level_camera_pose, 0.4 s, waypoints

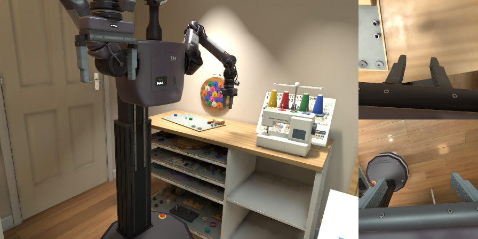R -158 50 570, 0 100 0, -69 0 -73, 110. L 321 310 1559, 0 100 0, 60 0 -80, 41. Base. Camera 1251, 1 25 97, 100 -3 0
R461513393500600500431500427110 L580578640500600500560500420041 B500500500

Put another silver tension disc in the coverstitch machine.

R461513392500600500431500427110 L551595652500600500560500420041
